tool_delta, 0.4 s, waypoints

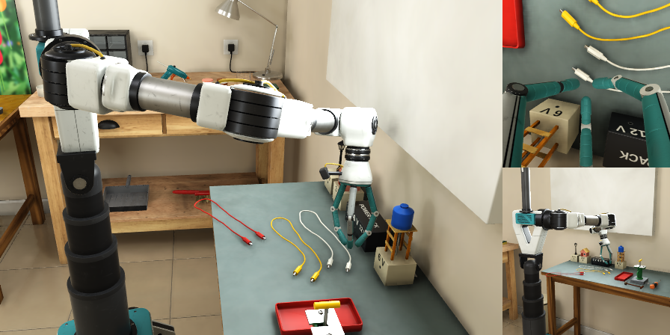R 254 642 974, -4 95 -30, 32 30 90, 22, tips 0 -17 199, 15 8 200, -15 8 200. Camera 703, 0 41 91, 100 -1 0

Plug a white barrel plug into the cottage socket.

R501497550500500502501t500500500i500500500m500500500
